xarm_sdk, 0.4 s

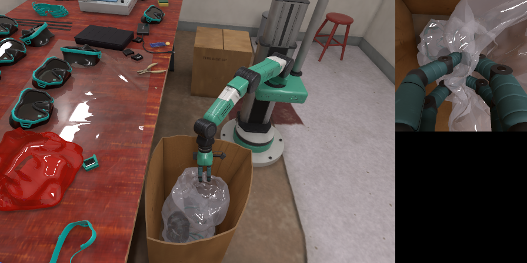R 664 -391 422, 32 9 -94, 95 -5 31, 0, tips 19 -6 147, 18 4 147, -18 10 147, -18 -5 147. Camera 1338 -478 1373, -72 3 -70, -3 100 8
arm.set_servo_cartesian([664.2, -391.2, 422.4, 161.6, -5.5, 88.9])
arm.set_gripper_position(0)
arm.move_thumb(18.6, -5.7, 146.9)
arm.move_index(18.4, 3.8, 147.3)
arm.move_middle(-18.4, 9.9, 146.8)
arm.move_ring(-18.4, -4.8, 147.1)

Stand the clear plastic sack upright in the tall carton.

arm.set_servo_cartesian([670.0, -393.5, 424.7, 160.7, -4.8, 90.0])
arm.move_thumb(18.8, 18.4, 132.9)
arm.move_index(18.4, -29.8, 124.3)
arm.move_middle(-18.4, -24.8, 126.0)
arm.move_ring(-18.4, 28.2, 124.5)
